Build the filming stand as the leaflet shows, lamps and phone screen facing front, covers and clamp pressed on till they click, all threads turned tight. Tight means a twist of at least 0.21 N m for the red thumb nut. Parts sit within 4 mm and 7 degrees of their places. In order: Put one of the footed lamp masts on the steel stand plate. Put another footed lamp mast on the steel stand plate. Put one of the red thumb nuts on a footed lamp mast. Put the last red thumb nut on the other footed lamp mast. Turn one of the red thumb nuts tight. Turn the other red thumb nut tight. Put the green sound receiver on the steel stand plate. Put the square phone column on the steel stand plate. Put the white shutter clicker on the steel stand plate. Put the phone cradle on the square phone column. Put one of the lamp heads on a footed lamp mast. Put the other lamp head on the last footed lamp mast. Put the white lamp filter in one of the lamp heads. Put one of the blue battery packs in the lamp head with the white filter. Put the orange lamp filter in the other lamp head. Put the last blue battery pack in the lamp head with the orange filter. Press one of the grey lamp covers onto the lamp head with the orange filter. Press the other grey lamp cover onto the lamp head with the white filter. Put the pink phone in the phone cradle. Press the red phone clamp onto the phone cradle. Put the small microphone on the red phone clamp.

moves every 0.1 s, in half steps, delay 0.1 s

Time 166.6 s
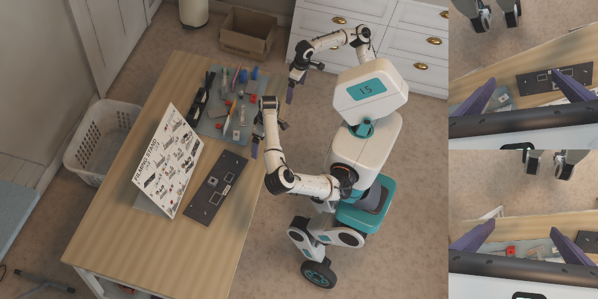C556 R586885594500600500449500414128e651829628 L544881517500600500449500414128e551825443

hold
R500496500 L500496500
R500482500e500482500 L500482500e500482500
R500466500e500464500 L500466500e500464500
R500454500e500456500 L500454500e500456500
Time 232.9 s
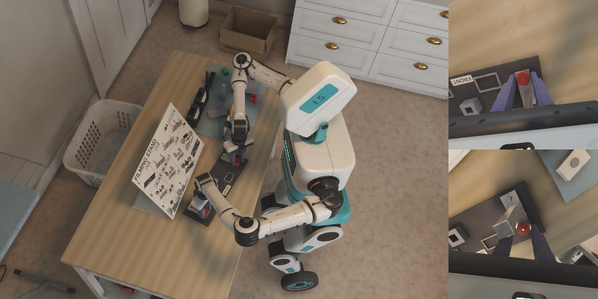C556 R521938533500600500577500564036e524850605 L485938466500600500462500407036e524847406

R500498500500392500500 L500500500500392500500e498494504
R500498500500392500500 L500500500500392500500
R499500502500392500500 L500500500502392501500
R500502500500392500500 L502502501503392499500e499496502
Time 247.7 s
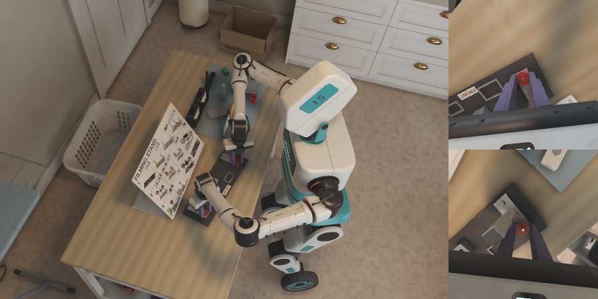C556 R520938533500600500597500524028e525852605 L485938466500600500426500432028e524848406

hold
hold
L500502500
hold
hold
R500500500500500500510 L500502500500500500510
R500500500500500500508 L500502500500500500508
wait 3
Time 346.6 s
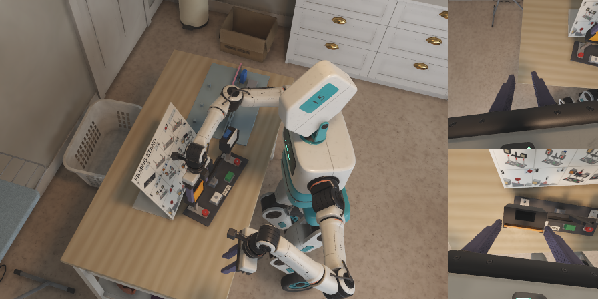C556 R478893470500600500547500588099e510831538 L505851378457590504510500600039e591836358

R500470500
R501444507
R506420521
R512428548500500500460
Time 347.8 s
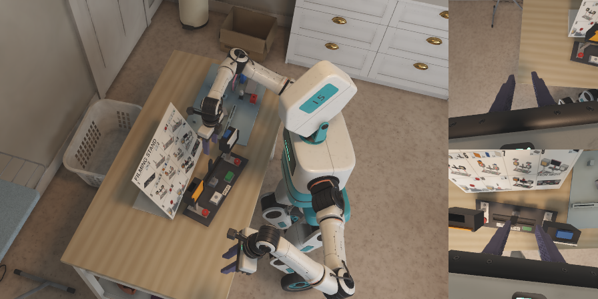C556 R492884522498600499547502588057e519829592 L505851378457590504510500599039e591836358

R532524625
R530524624
R529524626
R531524627e595526583
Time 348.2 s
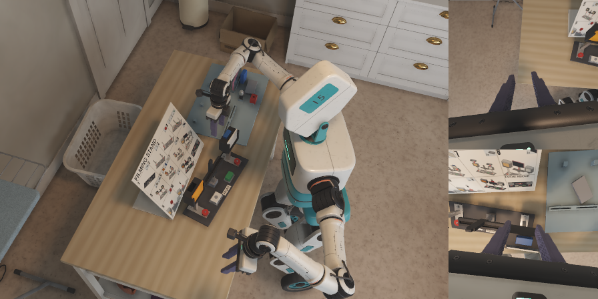C556 R499890549499600499546502589057e536836615 L505851378457590504510500599039e591836358

R532524625
R531524622
R530524624
R530522624
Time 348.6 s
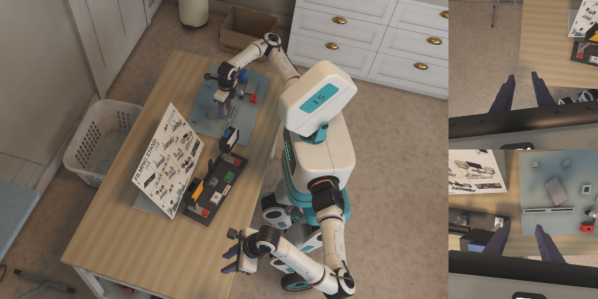C556 R507895577499600499546501589057e560844628 L505851378457590504510500599039e591836358

R531522622503498499500
R530522624
R529522626
R530522624e580524501
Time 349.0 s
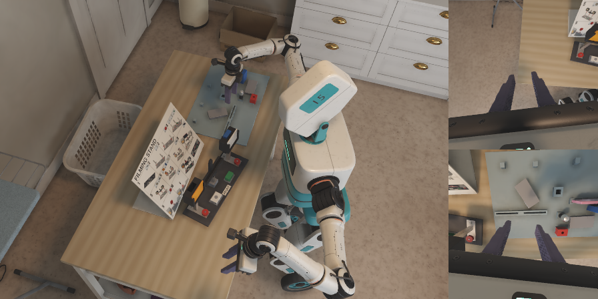C556 R514900604499600499545501589057e582850632 L505851378457590504510500599039e591836358

R531522622e563522498
R529522623e555516496
R528522625e545510495
R529522623e531508495
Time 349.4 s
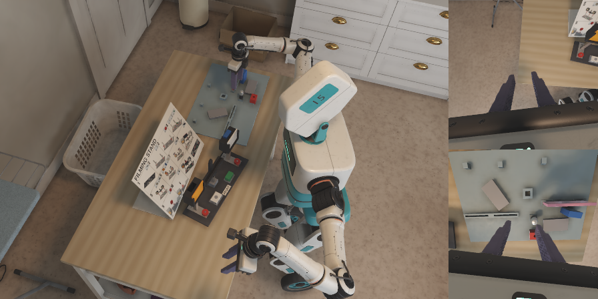C556 R522905631499600499545501589057e595853631 L505851378457590504510500600039e591836358

R529522623e517504497
R528526621e507500499
R527536613e503502499
R520546590502498501500
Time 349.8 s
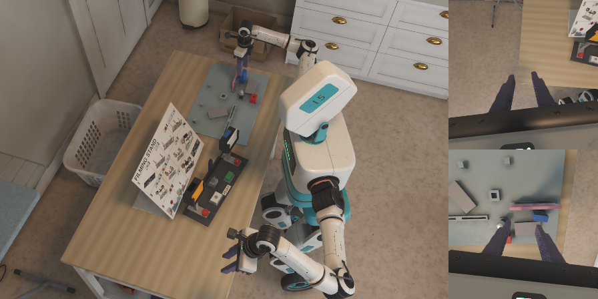C556 R529911657500600499545501589057e598854630 L505851378457590504510500600039e591836358

R508552551
R500544518503500499500
R498522504
R497504501
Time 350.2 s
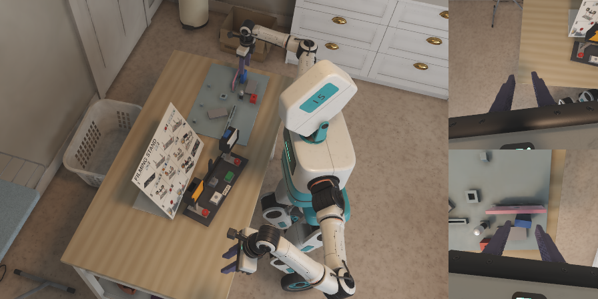C556 R531920664500600499545501589057e598854631 L505851378457590504510500600039e591836358

hold
hold
hold
R499514497
R499528497502500501500
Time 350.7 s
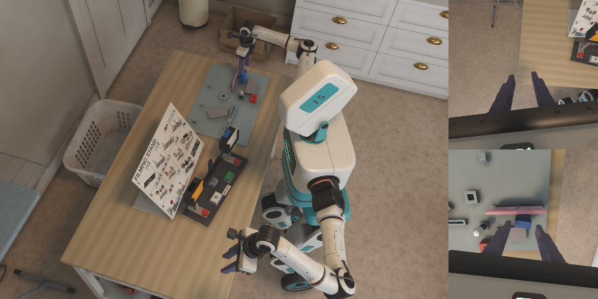C556 R530920664500600500545500589057e598854631 L505851378457590504510500600039e591836358

R501532498
R500528500500500500460
R500516500500500500460
R500504500500500500460
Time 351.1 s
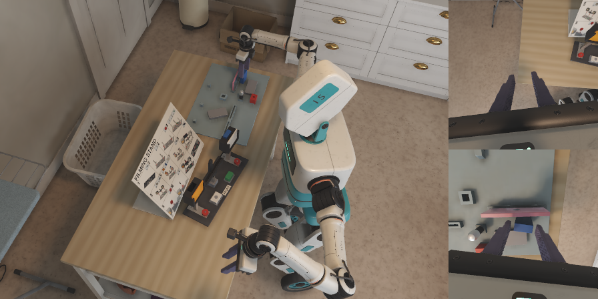C556 R530926663500600500545500589047e598854631 L505851378457590504510500600039e591836358

R500500500500500500460
R500496500500500500490
R500472500500500500490
R500444496500502500490e505506498
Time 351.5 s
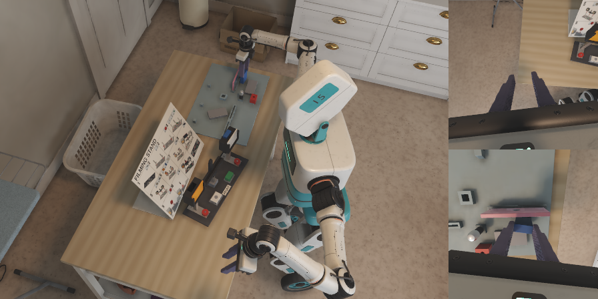C556 R530924663500600500545500589042e598854631 L505851378457590504510501600039e591836358

R494422477
R486414451500500500500
R476434417
R469460391
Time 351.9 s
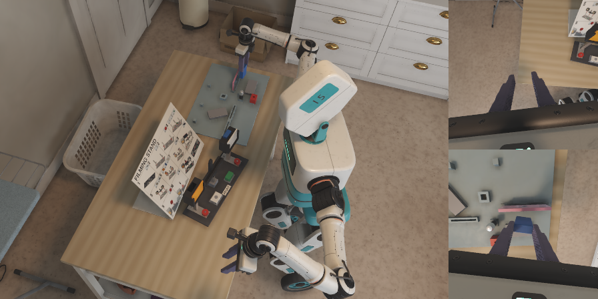C556 R527907653499600501545499589042e598853631 L505851378457590504510501600039e591836358

R465472380e479504503
R466474379
R466474379
R466474379
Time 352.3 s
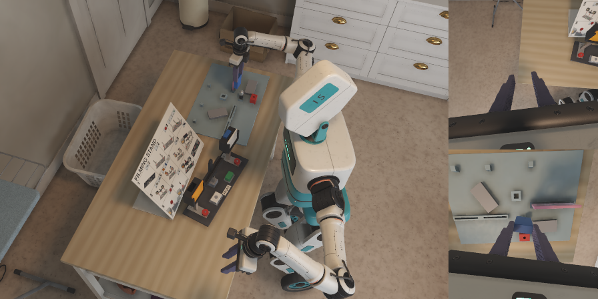C556 R519901627500600501545499589042e592853631 L505851378457590504510501600039e591836358

R464474378
R465474376
R467474377
R466474379
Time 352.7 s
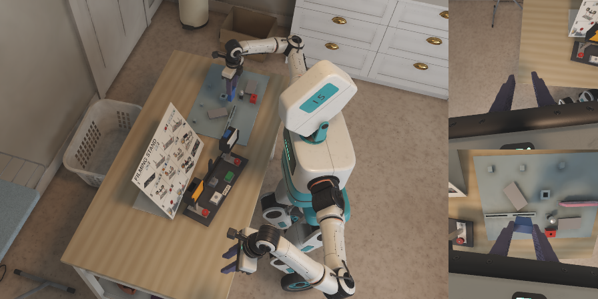C556 R511896601500600501545499589042e577848632 L505851378457590504510501600039e591836358

R464474378
R464474378497502501500
R466474379e400468462
R468474379e401462451
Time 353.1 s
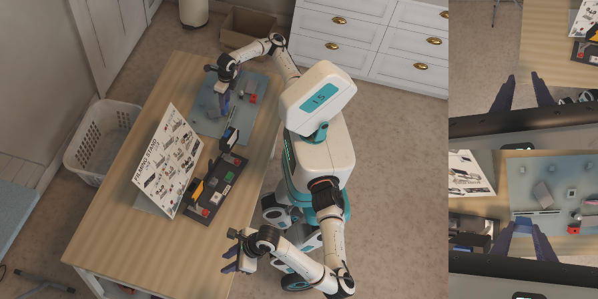C556 R503890574500600501546499589042e554842626 L505851378457590504510501600039e591836358

R467472381e401458438
R465472380498500499500
R465472380
R467474381
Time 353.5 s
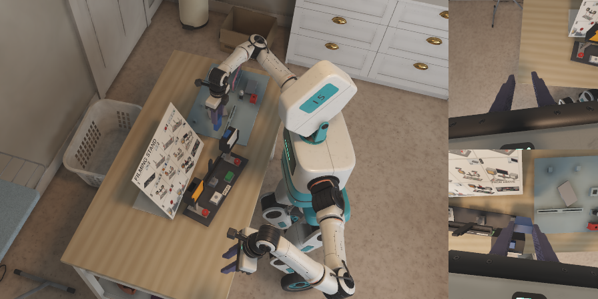C556 R495884548500600501546499589042e532833611 L505851378457590504510501600039e591836358

R467474381
R465474380
R465474380e449468395
R467472381
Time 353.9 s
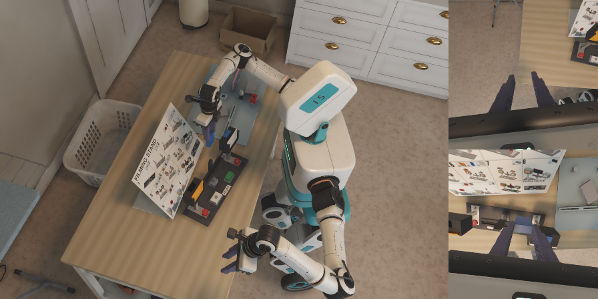C556 R487878522501600501546499589042e517827588 L505851378457590504510501600039e591836358

R465472380
R465472380
R464472382
R464474382498502504500
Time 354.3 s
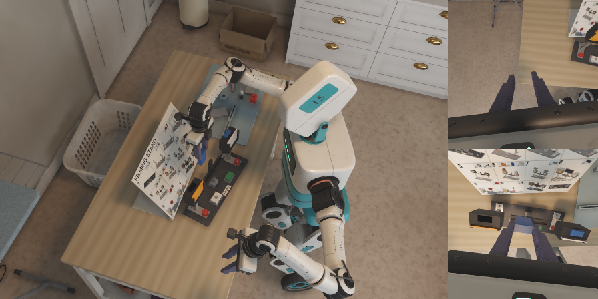C556 R480872495501600501546499589042e511822561 L505851378457590504510501600039e591836358

R465484385
R468498397
R478522436
R486538473
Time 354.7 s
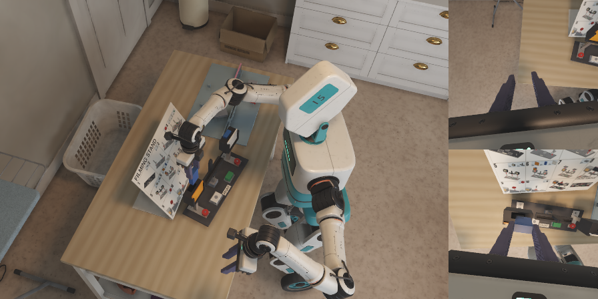C556 R474872474500600501547499588042e513822535 L505851378457590504510500600039e591836358

R491528496
R497510501
hold
hold
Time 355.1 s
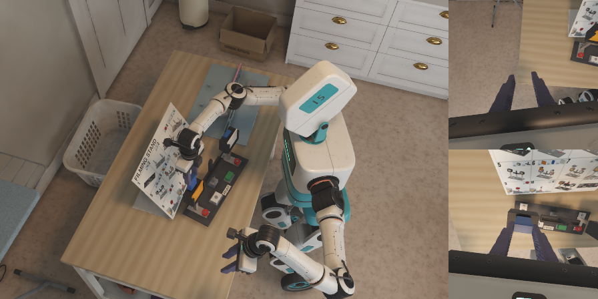C556 R473876473499600500547500588042e512824535 L505851378457590504510500600039e591836358

hold
R497500501
R497502501
R500506500
R500510500
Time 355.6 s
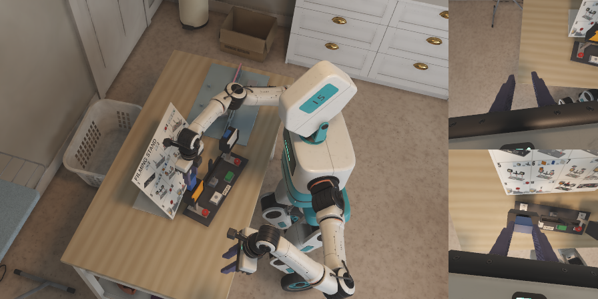C556 R472876473499600500547500588042e512825535 L505851378457590504510500600039e591836358

R500512500
R499510502
R499510502
R500510500
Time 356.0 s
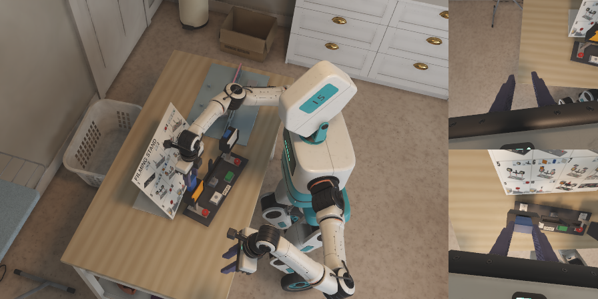C556 R472879474499600500547500588042e512826536 L505851378457590504510500600039e591836358

R500510500
R500510500
R500512500
R500512500
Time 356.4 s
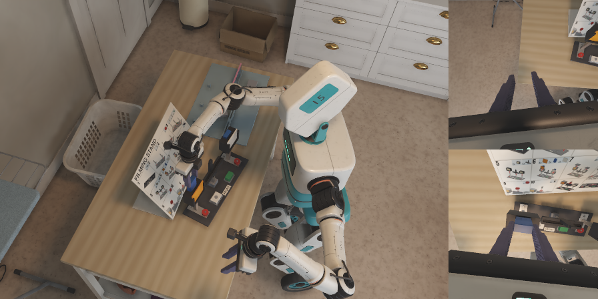C556 R472881473499600500547500588042e511827537 L505851378457590504510500600039e591836358

R500510500
R500510500
R500510500
R500510500
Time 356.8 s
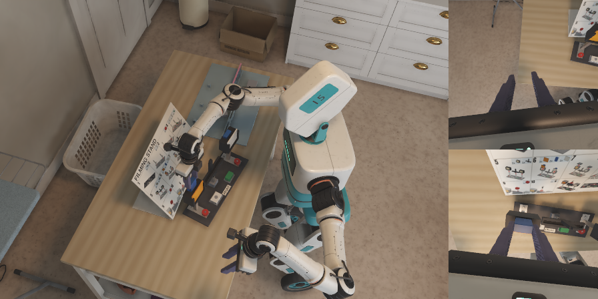C556 R472884474499600500547500588042e511828537 L505851378457590504510500600039e591836358

R500510500
R500510500
R500510500
R500512500
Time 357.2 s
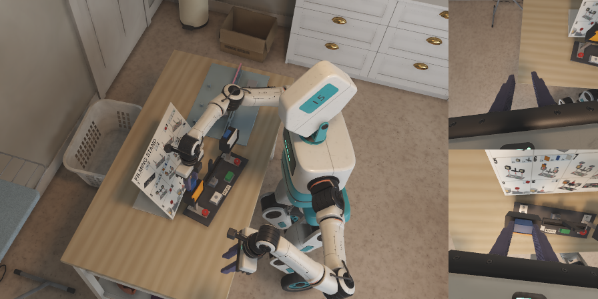C556 R472886473499600500547500588042e510829538 L505851378457590504510500600039e591836358

R500512500
R500510500
R500510500
R500510500
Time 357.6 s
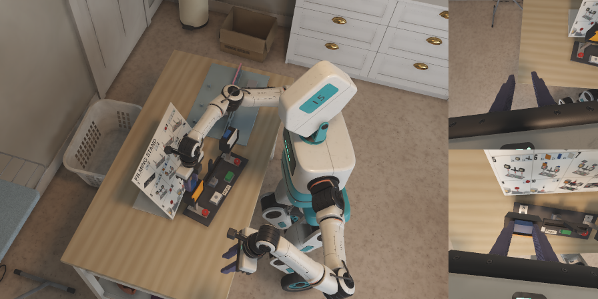C556 R472889473499600500547500588042e510831538 L505851378457590504510500600039e591836358

R500510500
R500510500
R500510500
R500512500
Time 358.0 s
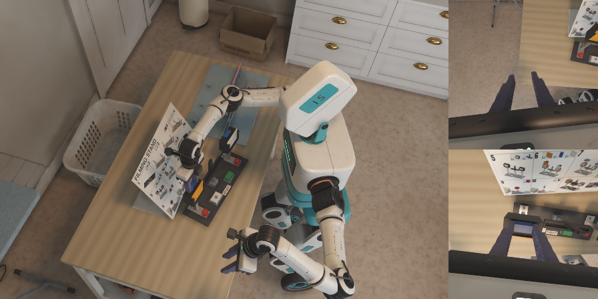C556 R472891473499600500547500588042e510832538 L505851378457590504510500600039e591836358

R502512501
R502508501
R500504500
R500504500501498498500
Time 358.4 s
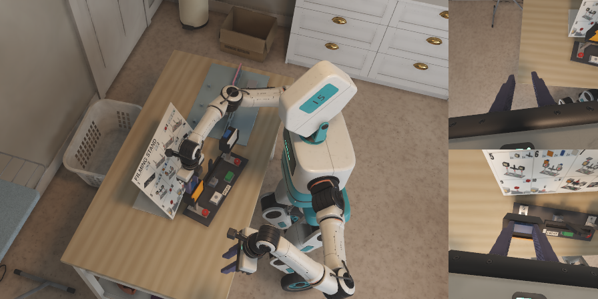C556 R472893473499600500547501588042e509832539 L505851378457590504510500600039e591836358

hold
hold
R500500500500500500500
hold
hold
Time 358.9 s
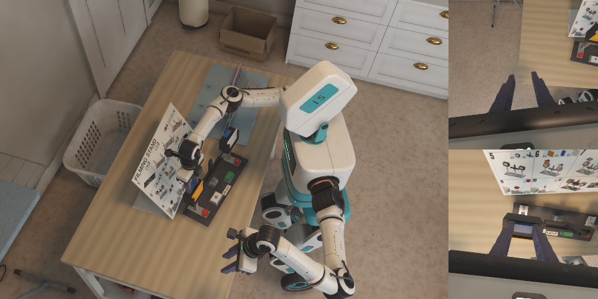C556 R472893473500600500547500588042e509832539 L505851378457590504510500600039e591836358

hold
hold
R500500500500500500513
hold
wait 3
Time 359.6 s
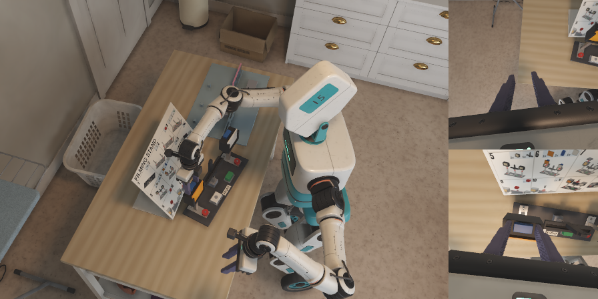C556 R472893473500600500547500588055e509832539 L505851378457590504510500600039e591836358

hold
R500490500
R500470500
R504456515502504501500
R508458546502510501500
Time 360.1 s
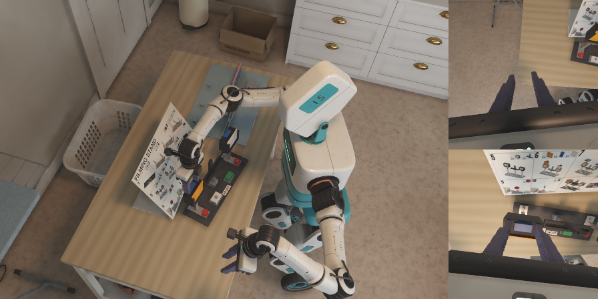C556 R472889474500600500547500588055e510829539 L505851378457590504510500600039e591836358

R513474582502516501507
R517502611502522501500
R520522623502524501500
R520530628504526502500
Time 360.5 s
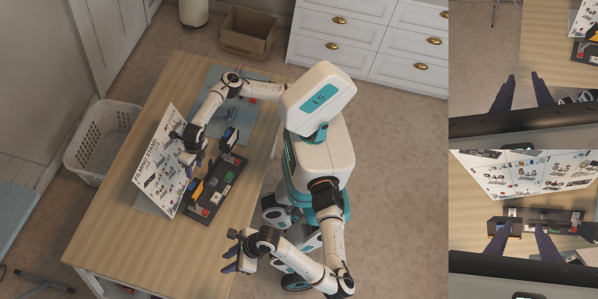C556 R476886493498600501559500581055e509828563 L505851378457590504510500599039e591836358

R520530628504526502500
R522530627504526500500
R521530629504526500500
R521530629504526500500
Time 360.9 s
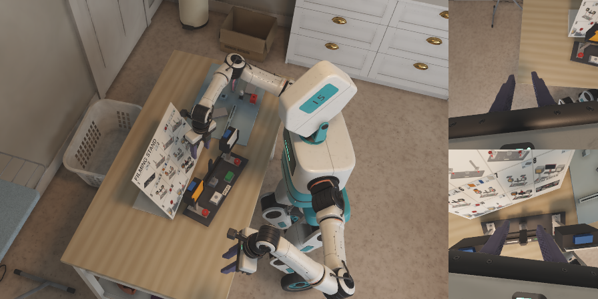C556 R481892521496600504573500568062e517831589 L505851378457590504510500599039e591836358

R524530628504526500500
R527530627504526500500
R529530626504526500500e571520586
R535530624504526500500e580522582
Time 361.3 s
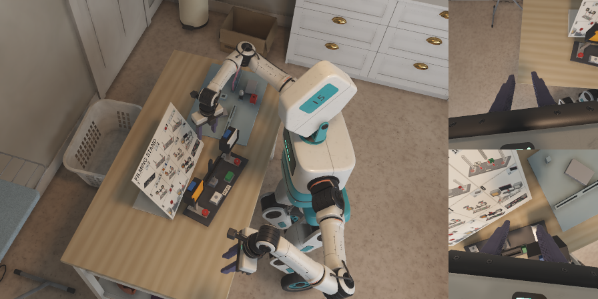C556 R487898549496600506585500552062e531836611 L505851378457590504510500599039e591836358

R538528621504526502500e586526574
R543528621506526501500e593528568
R548528620506524501500
R552528617504524500500
